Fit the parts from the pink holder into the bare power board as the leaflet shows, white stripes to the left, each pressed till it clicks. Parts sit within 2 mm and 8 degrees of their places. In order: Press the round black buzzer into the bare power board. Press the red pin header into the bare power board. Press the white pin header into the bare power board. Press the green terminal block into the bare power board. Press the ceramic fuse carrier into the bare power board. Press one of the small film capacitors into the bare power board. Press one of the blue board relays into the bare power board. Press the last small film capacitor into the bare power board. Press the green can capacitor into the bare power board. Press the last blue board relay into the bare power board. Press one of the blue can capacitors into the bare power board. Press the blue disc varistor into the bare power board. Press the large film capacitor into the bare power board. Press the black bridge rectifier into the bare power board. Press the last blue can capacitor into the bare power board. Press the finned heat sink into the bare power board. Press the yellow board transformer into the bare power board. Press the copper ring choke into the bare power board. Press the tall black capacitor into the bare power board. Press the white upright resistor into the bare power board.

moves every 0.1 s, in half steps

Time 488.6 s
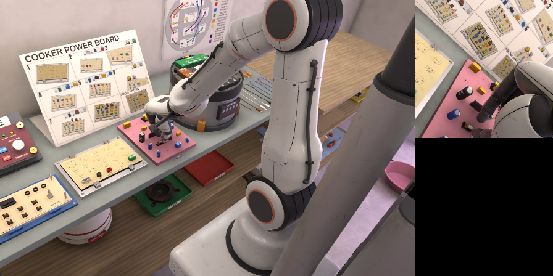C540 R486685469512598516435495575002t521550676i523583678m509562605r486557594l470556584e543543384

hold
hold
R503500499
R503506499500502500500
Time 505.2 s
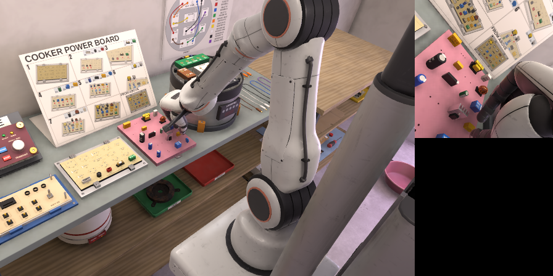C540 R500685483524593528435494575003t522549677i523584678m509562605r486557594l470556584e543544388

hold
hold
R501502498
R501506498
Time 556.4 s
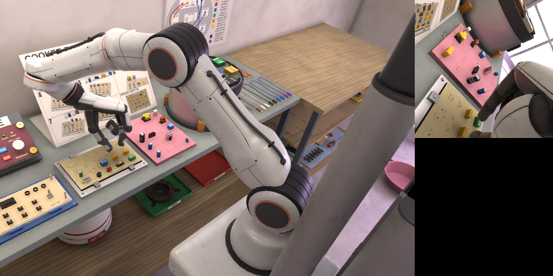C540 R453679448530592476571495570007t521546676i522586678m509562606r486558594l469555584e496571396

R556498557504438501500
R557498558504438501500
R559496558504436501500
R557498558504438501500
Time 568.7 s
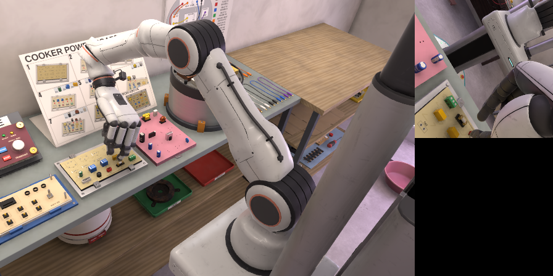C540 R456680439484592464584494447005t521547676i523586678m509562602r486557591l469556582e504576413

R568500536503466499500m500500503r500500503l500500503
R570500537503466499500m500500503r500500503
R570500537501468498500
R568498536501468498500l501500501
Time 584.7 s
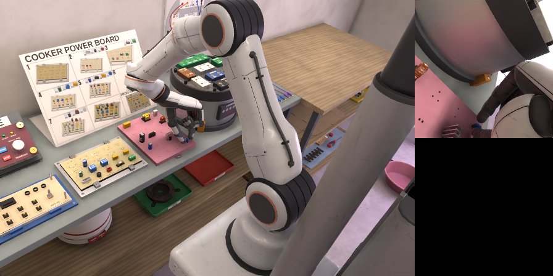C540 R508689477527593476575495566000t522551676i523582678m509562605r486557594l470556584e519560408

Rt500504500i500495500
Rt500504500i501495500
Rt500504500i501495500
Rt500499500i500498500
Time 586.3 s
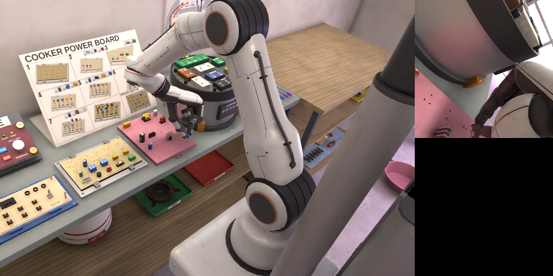C540 R507682476527593476577495564000t522556676i524576678m509563590r486558581l469559573e521558406

R478456492498520499500
R464472487498534499500
R447488482498550499500r499502499
R437496479498560499500
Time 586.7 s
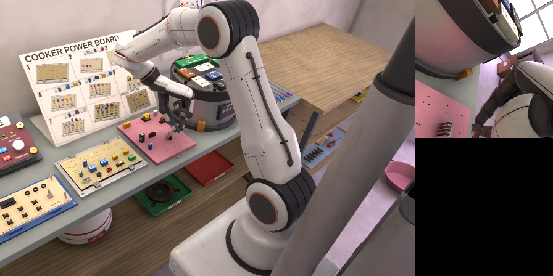C540 R497677473518593469592495539000t522556676i524576678m509564589r486561579l469560572e518562408

R433500475498564499500
R431502474498564499500
R431502474497564501500
R431502472497566501500
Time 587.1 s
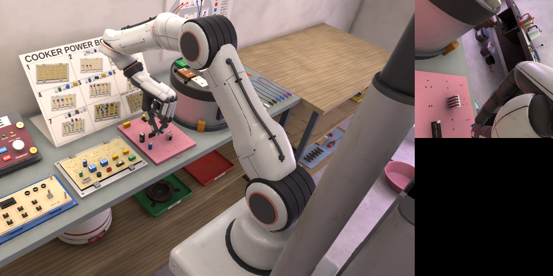C540 R482677467503593464599494492000t522556676i524576678m509563589r485561579l469560572e510574417

R431500472497566503500
R431500472497566503500
R433500473499564504500
R436500472499562502500
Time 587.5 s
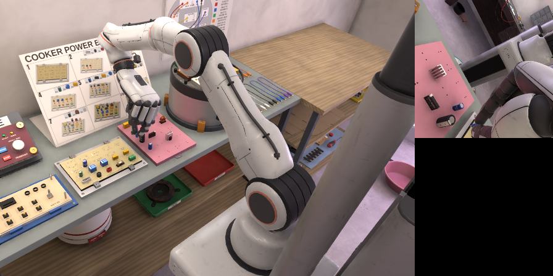C540 R465677462486593467584494446000t522556676i524576678m509564589r485561579l469560572e508582422

R445504475499554504500
R458510482499544504500
R473522488499528504500
R488532493499514504500
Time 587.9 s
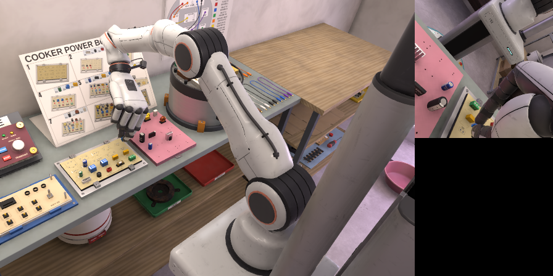C540 R457681458477593472567494426000t522556676i524576678m509564589r485561579l469560572e508583424

R497532497499506504500
R501522498
R503510499
hold
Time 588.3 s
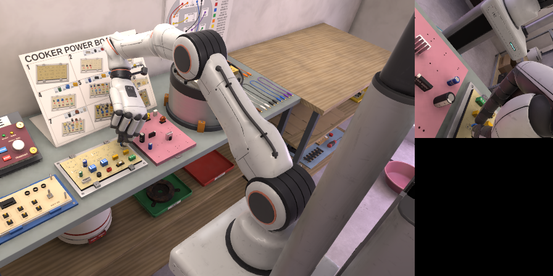C540 R456685458476593472566494425000t522556676i524576678m509564589r485561579l469560572e507585425

hold
hold
R501500498500502500500
R501500498500504500500
R501502498t503514495
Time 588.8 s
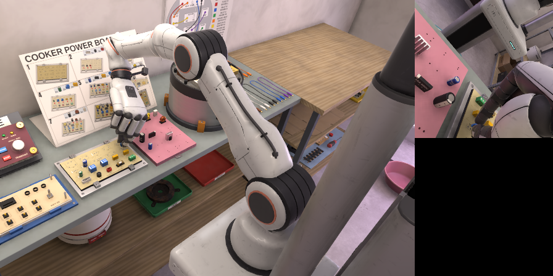C540 R456685458476593472564494424000t522556676i524576678m509564589r485561579l469560572e508585425

R500502500
R502504501
R503504499
R503502499
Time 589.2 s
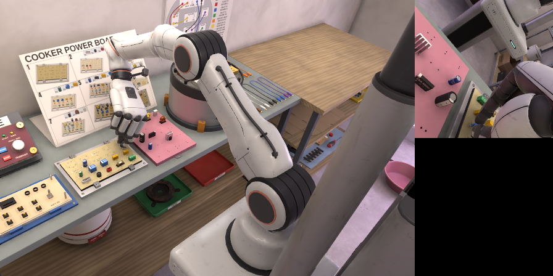C540 R456686458475593472564494424000t523556676i524576678m509564589r485561579l469560572e507585425

R501502498
hold
hold
R502498501
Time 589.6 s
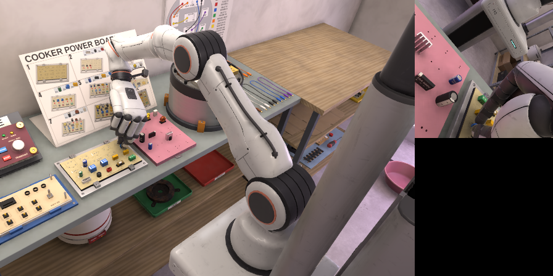C540 R456687458475593472564494424000t523556676i524576678m509564589r485561579l469560572e507586425

hold
hold
R503502499
R503506499
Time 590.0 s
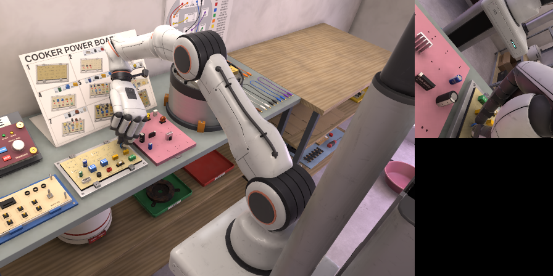C540 R456687458475593472564494424000t523556676i524576678m509564589r485561579l469560572e507586425

R502508501
R502510501
R503514499
R503516499
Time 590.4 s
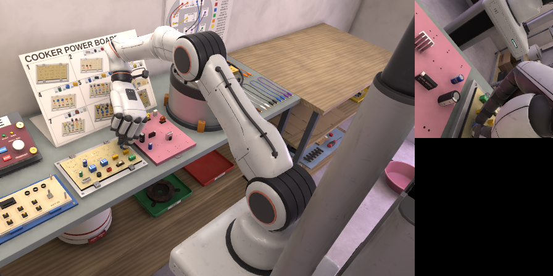C540 R456688458475593472564494423000t522556675i524577678m509564589r485561579l469560572e507586425

hold
hold
R503504499
R503498499
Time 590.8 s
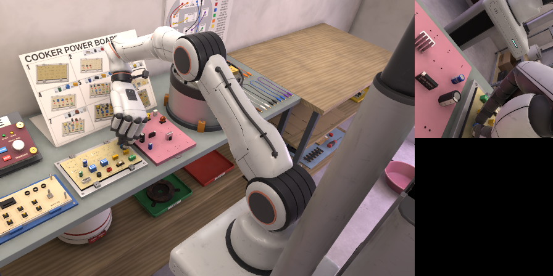C540 R456688458475593472564494424000t521557675i524577678m509564589r485561579l469560572e507587426

R501498498
Rt505513496
R503498499
hold
Rt504511497i501488496m500501499
R503496499t504508498i500491497
R503494499t504506499i500493498
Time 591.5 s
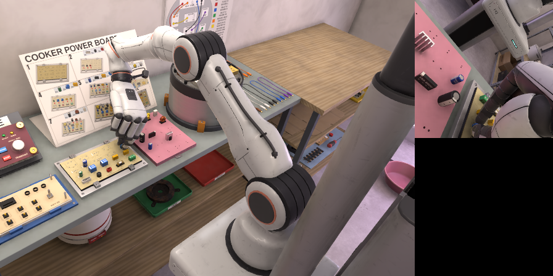C540 R456688458475593472564494424000t522556676i523577678m509564589r485561579l469560572e507586425

Rt503504499i500495499
R501492498t502503499i501496499m500500501
R501492498t500501499i500499499
R502490501t499500500i500500499m500500499
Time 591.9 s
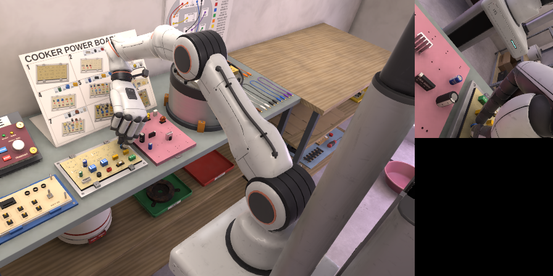C540 R456687458475593472564494424000t523555676i523578678m509564589r485561579l469560572e507585425

R502484501t499499500i500501500m500500499
R500476500
R499468502503494499500t499495500i499505500m500500503r500498503l501498503
R498464506503486497500t499494500i499506500m500498509r500499505l500498505
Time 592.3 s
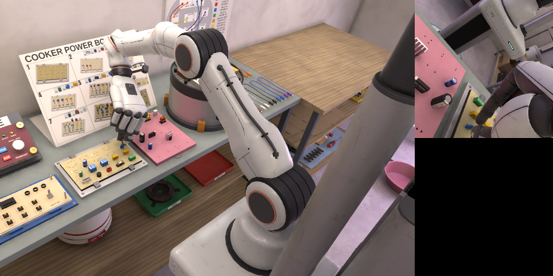C540 R456682459476593472565495425000t522553676i523579678m509565589r485560580l469559573e508584424

R496476516504474495500m500495509r501496506l501497508
R495492524507460494500m500499507r500498508l500499505
R493500531512446492500m500502505r500500505l500501504
R492500533514440492500m500501506r500501505l501500502
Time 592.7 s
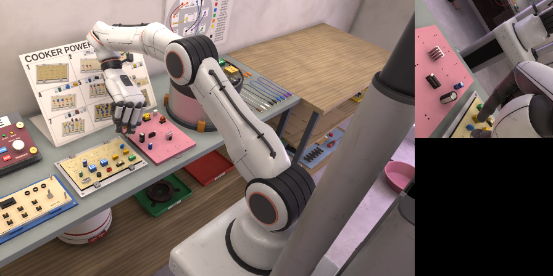C540 R456679464487595472584496446003t521549676i522584678m509562600r486558589l469557580e502589423

R491502535515436493500m500499505r500500503l501500502
R494500538517434494500m500500503r500500503l501499502
R495498537518434496500m500500502r500499502
R495498537518434498500l500499502
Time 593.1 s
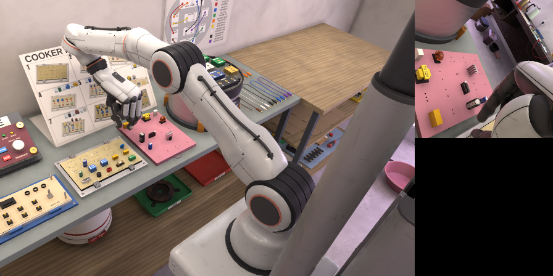C540 R455679473502598481600496491003t521549676i522584678m509562605r486558593l469556583e496590417

R497498535519434501500
R499498538518434503500l501499501
R499496536517436506500
R498500533516440508500
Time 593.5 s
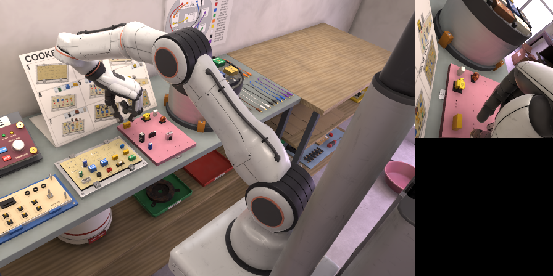C540 R454679482506600494592496539003t521549676i522584678m509562606r486557594l470555584e499578409

R499506525514450507500
R499516519511462506500
R500520511507476505500
R500518504504488501500
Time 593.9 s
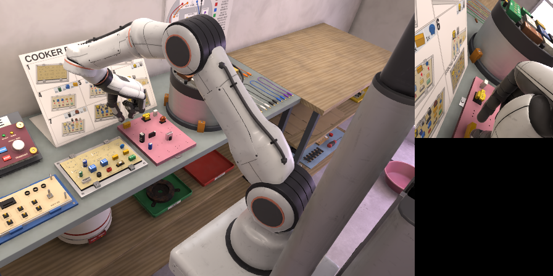C540 R453682487503600502577496564003t521549676i522584678m509562606r486557594l470555584e503570405

R502510501
hold
hold
hold
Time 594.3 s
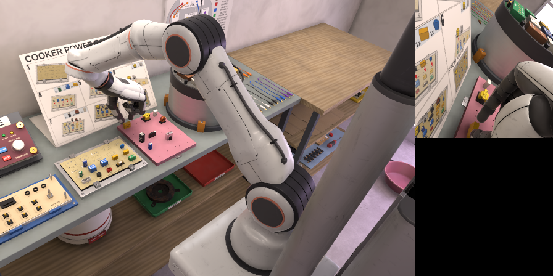C540 R453684487503600503576496565003t521549676i522584678m509562606r486557594l470555584e503570405

Rt500493501i499507500
Rt500492501i499508500
R502500501
Rt500497500
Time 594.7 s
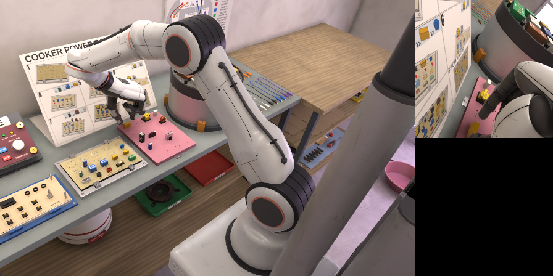C540 R453684487503600503576496565014t521541677i522591678m509562606r486557594l470555584e503571405

hold
hold
R503500499
R503504497501500503500
R505510498
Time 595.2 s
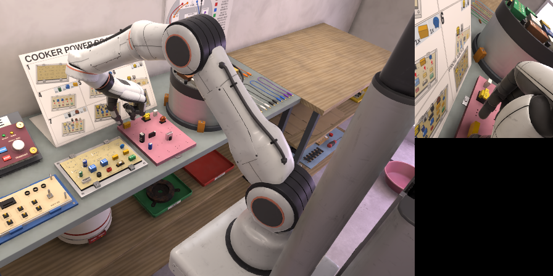C540 R454685487502600504576496565015t521541677i522592678m509562606r486557594l470555584e503570405

R503514499
R502516501500502500500
R502514501
R503506499
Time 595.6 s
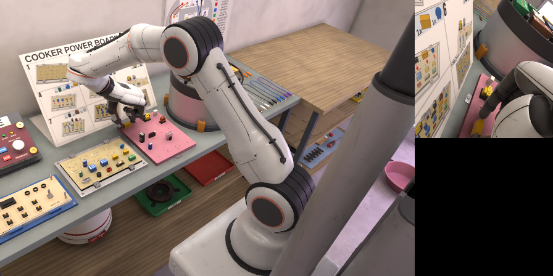C540 R454688487502600504576496565015t521541677i522592678m509562606r486557594l470555584e502572406

hold
hold
hold
Rt500506500i500496500
hold
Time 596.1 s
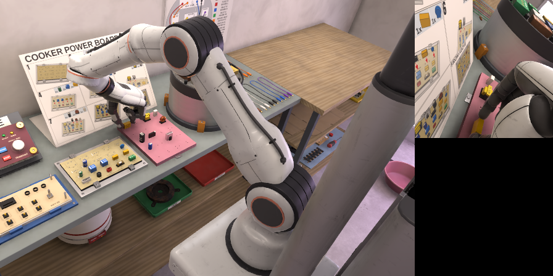C540 R454688487502600504576496565011t521544677i522590678m509562606r486557594l470555584e502572406

Rt500506500i500495500
Rt500503499i500497499
Rt501508497i501491497m500500497r500501498l500501498
R502500501t501514496i502486496m500499495r500500496l501500496
Rt501517495i502485495r500500496l501501496
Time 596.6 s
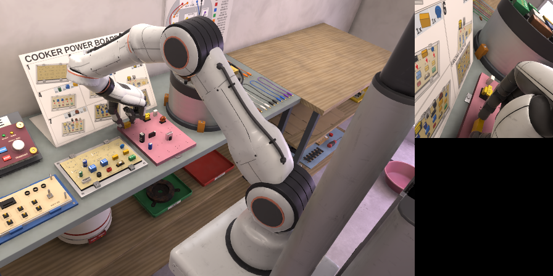C540 R454688487502600504576496565008t521545676i522588678m509562603r486557592l470556582e502572406

Rm500500495r500500496l501501496
Rm500500495r500500496l501501496
Rr500501496l500501497
Rm500500496r500501496l500501497
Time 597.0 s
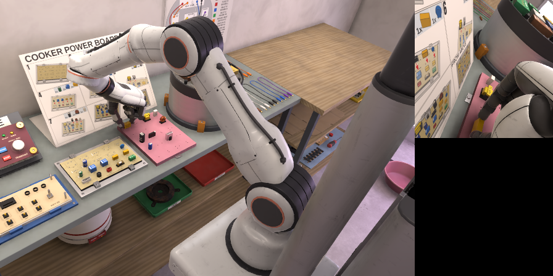C540 R454688487502600504576496565007t521546676i522588677m510562597r486557586l470557577e502572406

R503492499m500500496r500501496l500501497
R501482498m500500496r499501496l500501497
R500466496m500500496r499501497l500501497
R500450489
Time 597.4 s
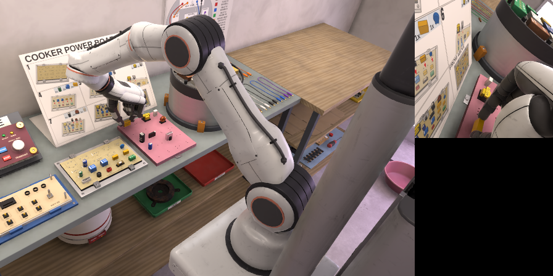C540 R453685487502600504576496565007t521546676i522588677m510562592r486558581l469559573e503570405

R499452474m499501497r500502498l500501499
R494470453499500497500
R488486429m500502499r500502499
R485494409501498496500
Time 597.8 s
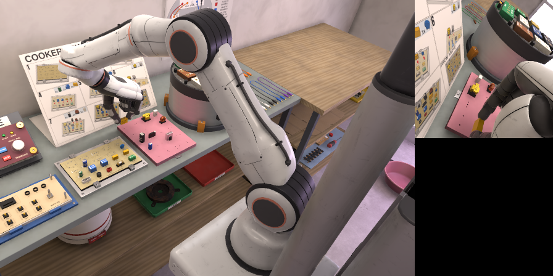C540 R452678477502600504576496565008t521546676i522588677m509563589r486560580l469560572e505565399

R484498400
R483498397500500496500
R487500410
R490504430499500497500
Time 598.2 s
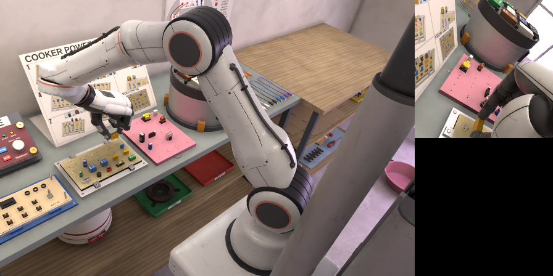C540 R448677456505600505576493565008t521546676i522588677m510564589r486561580l469560572e504562390

R493512455
R498524476
R501530492
R503526499
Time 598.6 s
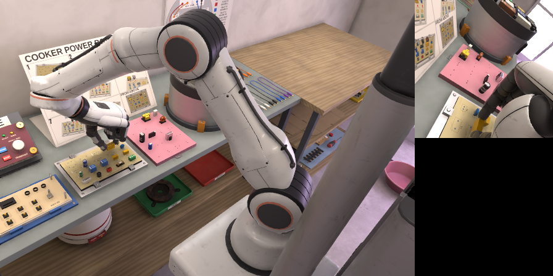C540 R447682449506600505575492565008t521546676i522588677m510564589r486561580l469560572e502563388

R502514501
hold
hold
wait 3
R503500499
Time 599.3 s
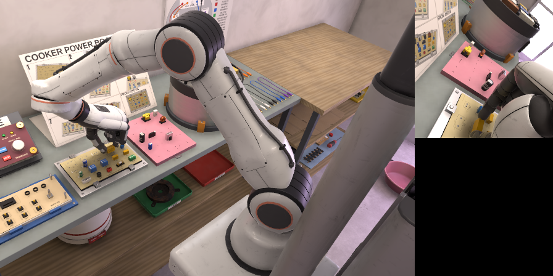C540 R447684449506600505575493565008t521546676i522588677m510564589r486561580l469560572e501564388

R503502499
R503504499
hold
R502502501
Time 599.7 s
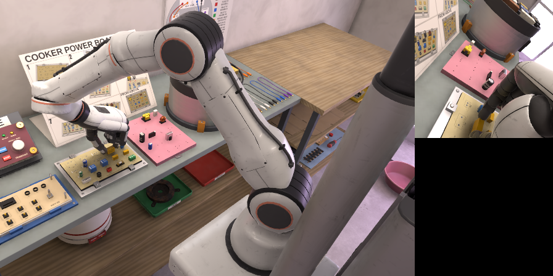C540 R447685449506600505575493565008t521546676i522588677m510564589r486561580l469560572e501564388

R502502501
R503504499
hold
hold
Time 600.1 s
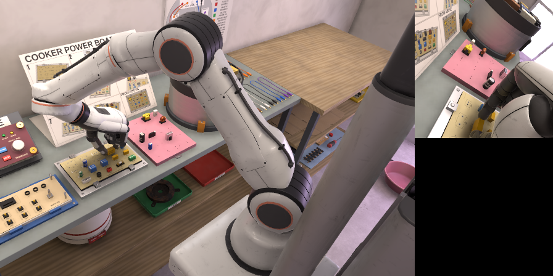C540 R447686449506600505575493565008t521546676i522588678m510564589r486561580l469560572e500564388

hold
R502502501500498500500
R502506501
R502508501
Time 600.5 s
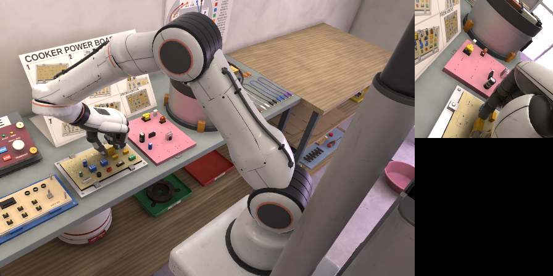C540 R447687449506600505575493566008t521547676i522588678m510564589r486561580l469560572e500564388

R502510501
R503512499t503514496
R503514499
R503514499
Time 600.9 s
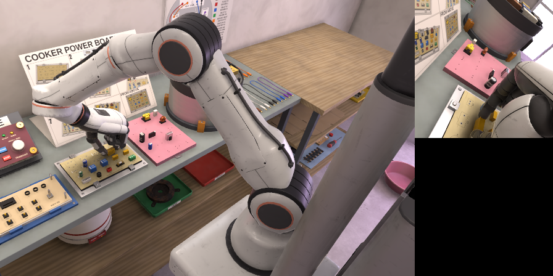C540 R447687449505600505575493566007t521548676i522589677m510564589r486561580l469560572e500565388

hold
R504506500
R504498500
R502498501
R502498501
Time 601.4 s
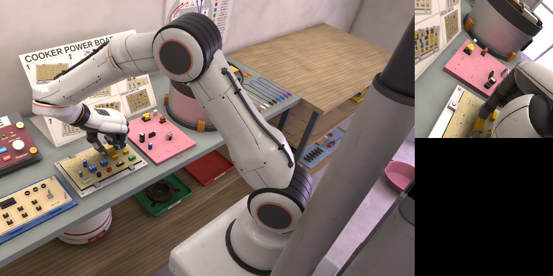C540 R447687449506600505575493566008t521547676i522589678m510564589r486561580l469560572e500565388

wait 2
R503496499t502510498i502488497
R503494499t502507499i501490498
R503492499t502505499i501492499
R502492501t501503499i500494499
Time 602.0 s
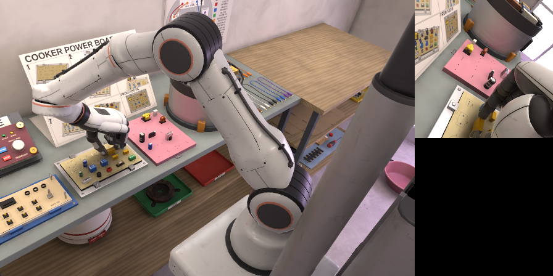C540 R447687449506600505575493566009t521547676i522589678m510564589r486561580l469560572e500564388

R502492501t500502499i500498499
R503488499t500500499i500500499
R503480499t500499500i500501500
R503476499t500501500i500498500m499498516r500496514l501496512
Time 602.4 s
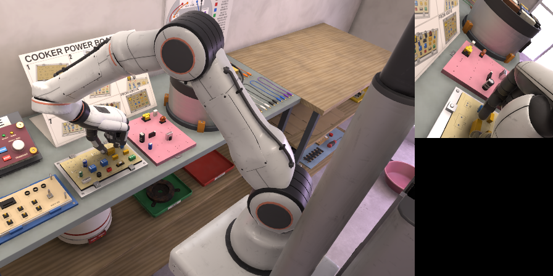C540 R447684449506600505575493566010t521546676i522590678m510564589r486561580l469560572e501563388

R506468502500496500500t500501500i500497500m499498514r500497512l501496510
R511462506498490499500m499499508r500499507l501498506
R518470515496478499500t500502500i500496500m500500504r500500503l500500503
R526488522497466497500t500501500i500498499m500500502r500500501l500500501
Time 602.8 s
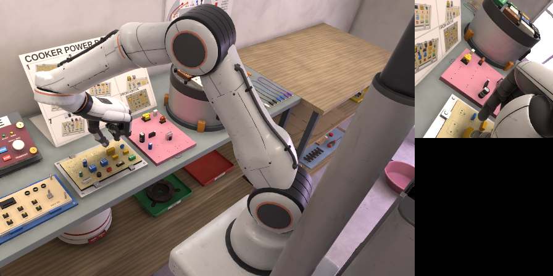C540 R449678451506600504568493573006t521547676i522587678m509561603r486557591l470556582e506559387

R536496530495452496500t500499501i500499500m500500503r500500503l500500502
R542498537496442494500t500499500r500500501
R545498538496438494500t500501500i500498500m500500499r500500499l501500499
R544498538498436495500t500502500i500499500m500501500r499500500l501500500
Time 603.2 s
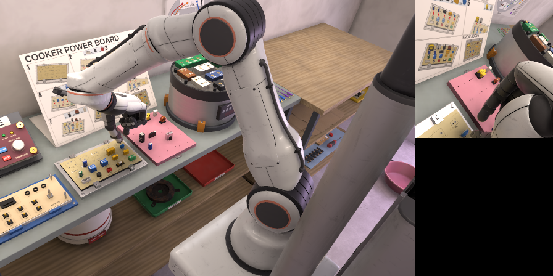C540 R457678458509600503533494594005t521547676i522585678m509561605r486557593l470556584e518552385

R545498538500436494500i500499500
R545498538500436494500t500502500i500499500m500500498r500500499l500500499
R545498538500436494500t499500500i499500500m500500501r500500501l500500501
R545498538500436494500t500502500i500498500m500500499r500500499l500500499
